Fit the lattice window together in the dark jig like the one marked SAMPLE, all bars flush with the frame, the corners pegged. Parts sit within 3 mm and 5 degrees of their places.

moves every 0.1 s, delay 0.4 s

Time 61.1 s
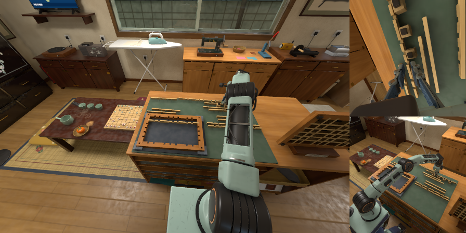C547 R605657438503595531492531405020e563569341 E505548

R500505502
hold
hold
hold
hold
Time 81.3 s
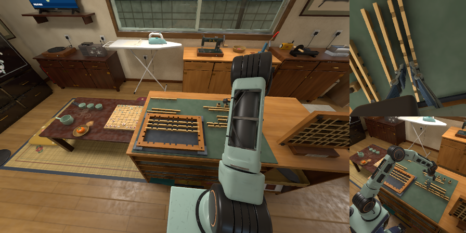C548 R600660385500600500494500400014e554539330 E505548

R500504500
R500503500
R500502500
hold
hold
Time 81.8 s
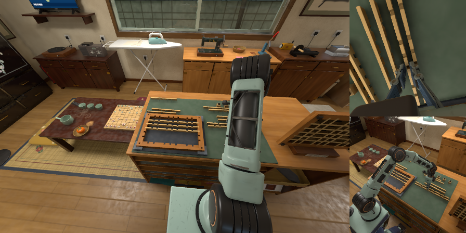C548 R600663385500600500494500400014e554540331 E505548

hold
R500500500500500500486
hold
hold
hold
hold
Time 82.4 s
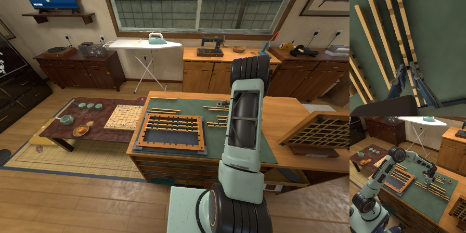C548 R600663385500600500494501400013e554540331 E505548

hold
R500494500
R500483500
R500476500
R500474500
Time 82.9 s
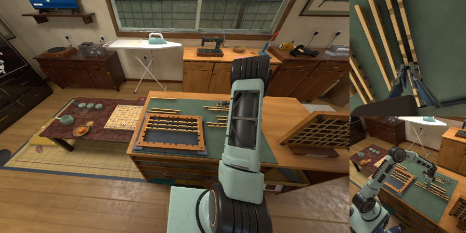C548 R600663385500600500494501400009e554540331 E505548

R492477498
R479480495
R465486493
R454493491
R448499490
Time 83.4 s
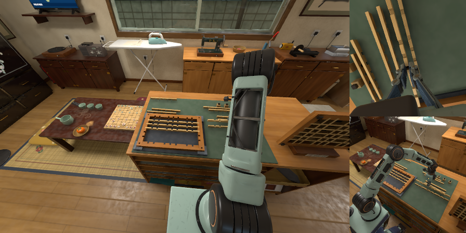C548 R599652385500600501494501400009e552534327 E505548

R447500489499501500500
R448500489
R448500489
R448500489
R448500489
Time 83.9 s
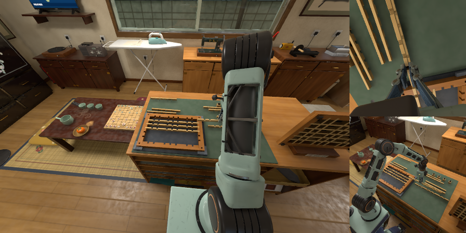C548 R574648380501600501493501400009e537524320 E505548

R448500490
R448500490
R447500489
R446500489500500501500
R446500489e474498486
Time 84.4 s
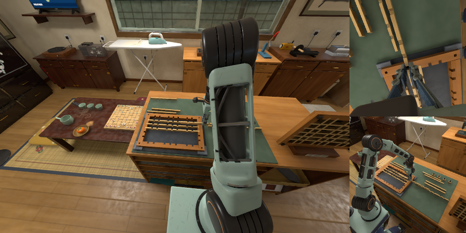C548 R543648374501600500493500400009e524519313 E505548

R447500489e474499486
R448500489e478500487
R448500489e479501488
R449501489e479502490
R453504490500501500500e480504492
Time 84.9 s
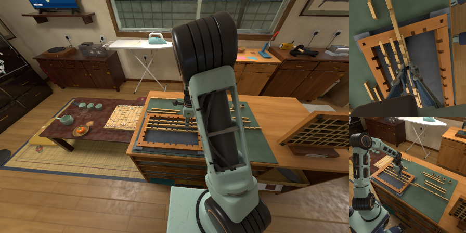C548 R516648369501600501493501400009e510517305 E505548

R464509492
R478514496
R490512498
R497506500
hold
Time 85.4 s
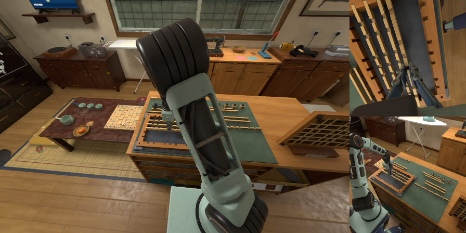C547 R491650363501600501492501400009e499519300 E505548

hold
hold
R500501500
R500502500
R500504500
R500505500
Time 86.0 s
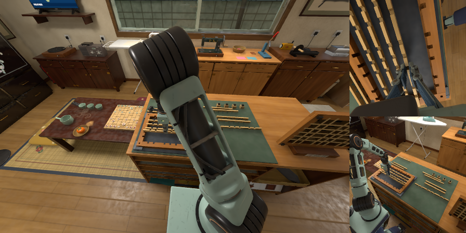C548 R488654363500600501492501400009e497521301 E505548

R500506500
R500506500
R500506500
R500505500
R500505500
